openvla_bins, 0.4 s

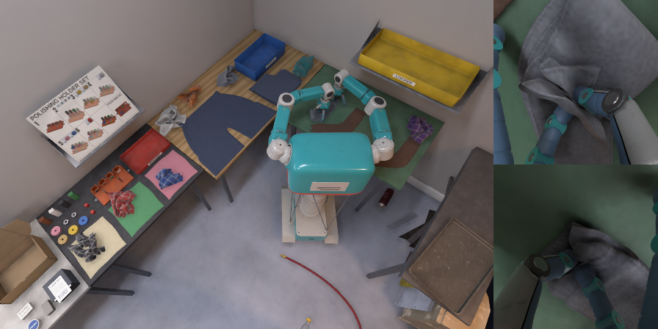R 616 -460 1903, 8 44 89, -64 71 -29, 0, tips 0 -7 124, 80 0 120, 0 6 122, -79 0 120. L 510 -360 1855, 7 44 89, -100 -1 8, 2, tips 0 6 123, 76 0 122, 0 -9 122, -83 0 119. Base. Camera 2350, -8 -45 -89

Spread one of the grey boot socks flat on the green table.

128 128 128 128 128 128 0 128 128 128 126 128 129 128 128 128 129 128 128 128 127 127 128 128 128 0 128 147 140 138 128 122 128 107 146 122 128 123 128 128 128
